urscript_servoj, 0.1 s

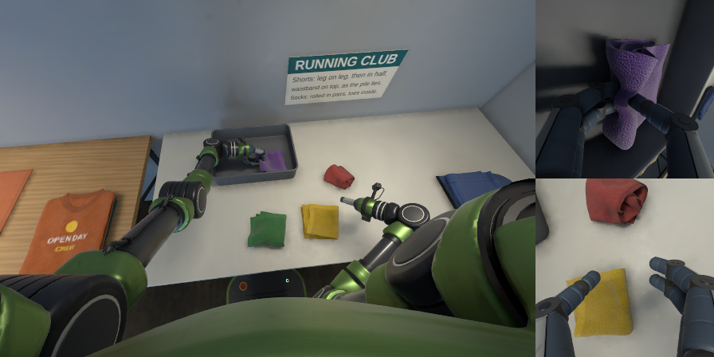R joints 55 -19 124 60 -106 64, 364 -366 919, 50 0 -87, -33 -93 -19, 59, tips 0 -39 145, 12 37 147, -12 37 147. L joints -6 38 28 84 -78 68, 649 -39 845, 3 -64 -77, 4 -77 64, 4, tips 0 10 142, 12 -11 144, -12 -11 144. Torso joints 673. Base. Camera 99 -8 1661, 48 -5 -88, -11 -99 0
servoj([0.9595, -0.3230, 2.1572, 1.0404, -1.8578, 1.1188]) # right
rq_move(136) # right
set_thumb([0.000, -0.039, 0.145]) # right
set_index([0.012, 0.037, 0.147]) # right
set_middle([-0.012, 0.037, 0.147]) # right
servoj([-0.1107, 0.6678, 0.4907, 1.4727, -1.3529, 1.1816]) # left
rq_move(246) # left
set_thumb([0.000, 0.010, 0.142]) # left
set_index([0.012, -0.011, 0.144]) # left
set_middle([-0.012, -0.011, 0.144]) # left
set_torso([0.673])
set_base([0.000, 0.000, 0.0000])

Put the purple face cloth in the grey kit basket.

set_middle([-0.012, 0.038, 0.147]) # right
servoj([-0.1089, 0.6803, 0.4590, 1.4752, -1.3579, 1.1568]) # left
rq_move(255) # left
set_thumb([0.000, -0.006, 0.134]) # left
set_index([0.012, 0.002, 0.139]) # left
set_middle([-0.012, 0.001, 0.139]) # left
set_base([0.000, 0.000, -0.0001])
